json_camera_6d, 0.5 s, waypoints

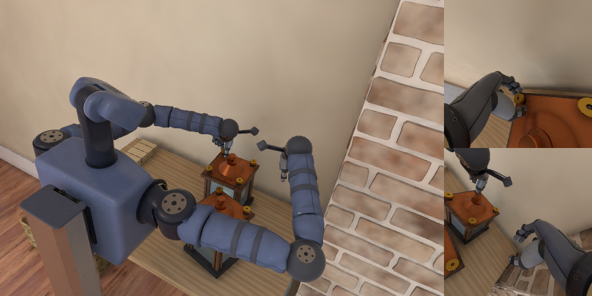R 205 81 1222, -6 76 65, 19 -63 75, 37, tips 15 21 125, 23 72 125, 6 73 125, -10 40 66, -21 39 59. L 13 12 1505, -7 76 65, 11 65 -75, 33, tips 15 -23 125, 24 -71 126, 7 -71 126, -10 -40 66, -21 -39 60. Base. Camera 1994, 7 -79 -61
{"right": {"position": [0.205, 0.081, 1.222], "rotation": [-0.980, -0.168, 0.103, 0.188, -0.631, 0.752], "gripper": 0.037, "thumb": [0.015, 0.021, 0.125], "index": [0.023, 0.072, 0.125], "middle": [0.006, 0.073, 0.125], "ring": [-0.010, 0.040, 0.066], "little": [-0.021, 0.039, 0.059]}, "left": {"position": [0.013, 0.012, 1.505], "rotation": [0.991, -0.020, 0.134, 0.114, 0.653, -0.749], "gripper": 0.033, "thumb": [0.015, -0.023, 0.125], "index": [0.024, -0.071, 0.126], "middle": [0.007, -0.071, 0.126], "ring": [-0.010, -0.040, 0.066], "little": [-0.021, -0.039, 0.060]}, "base": [0.000, 0.000, 0.000]}

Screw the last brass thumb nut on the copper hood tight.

{"right": {"position": [0.205, 0.081, 1.222], "rotation": [-0.980, -0.168, 0.103, 0.188, -0.631, 0.752], "gripper": 0.037, "thumb": [0.015, 0.020, 0.125], "index": [0.023, 0.073, 0.125], "middle": [0.006, 0.073, 0.125], "ring": [-0.010, 0.040, 0.066], "little": [-0.021, 0.039, 0.059]}, "left": {"position": [0.012, 0.011, 1.506], "rotation": [0.991, -0.016, 0.135, 0.113, 0.653, -0.749], "gripper": 0.022, "thumb": [0.015, -0.029, 0.125], "index": [0.024, -0.066, 0.126], "middle": [0.007, -0.065, 0.126], "ring": [-0.010, -0.040, 0.066], "little": [-0.021, -0.039, 0.060]}, "base": [0.000, 0.000, 0.000]}
